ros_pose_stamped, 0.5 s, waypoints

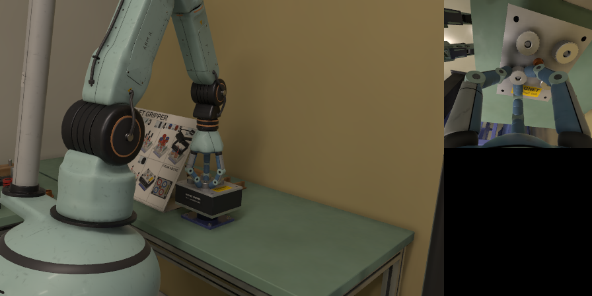R 336 76 120, 1 0 -100, 95 -30 1, 22, tips 0 -19 146, 17 10 146, -16 9 146. Base. Camera -478 -728 472, 72 66 -22, 68 -73 5
pose: {position: {x: 0.3356, y: 0.0756, z: 0.1205}, orientation: {x: 0.805, y: 0.593, z: 0.004, w: 0.001}}
gripper: {position: 0.0222}
thumb: {thumb_x: 0.0000, thumb_y: -0.0190, thumb_z: 0.1457}
index: {index_x: 0.0167, index_y: 0.0100, index_z: 0.1457}
middle: {middle_x: -0.0162, middle_y: 0.0094, middle_z: 0.1458}
base: {forward: 0.0000, left: 0.0000, turn_left: 0.000}

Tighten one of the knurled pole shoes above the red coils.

pose: {position: {x: 0.3356, y: 0.0756, z: 0.1214}, orientation: {x: 0.808, y: 0.590, z: 0.004, w: 0.001}}
gripper: {position: 0.0323}
thumb: {thumb_x: 0.0000, thumb_y: -0.0244, thumb_z: 0.1462}
index: {index_x: 0.0211, index_y: 0.0126, index_z: 0.1462}
middle: {middle_x: -0.0213, middle_y: 0.0120, middle_z: 0.1463}
base: {forward: -0.0001, left: 0.0001, turn_left: 0.000}
